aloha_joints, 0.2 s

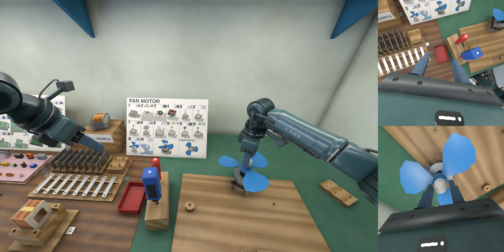R joints 73 30 -69 74 -108 98 160, 555 -191 160, -2 -1 -100, -86 51 1, 39. L joints 127 78 -115 121 96 -66 13, 446 288 312, 44 -25 -86, -50 -86 0, 56. Torso joints 437. Base. Camera 118 4 585, 84 4 -54, 5 -100 0
[2.217, 1.358, -2.003, 2.118, 1.667, -1.157, 0.234, 0.51, 1.269, 0.520, -1.200, 1.286, -1.880, 1.716, 2.798, 0.35, 0.437, 0.000, 0.000, 0.000]

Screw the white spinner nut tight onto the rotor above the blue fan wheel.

[2.217, 1.358, -2.004, 2.117, 1.666, -1.155, 0.234, 0.51, 1.280, 0.522, -1.217, 1.287, -1.870, 1.710, 2.611, 0.35, 0.437, 0.000, 0.000, 0.000]
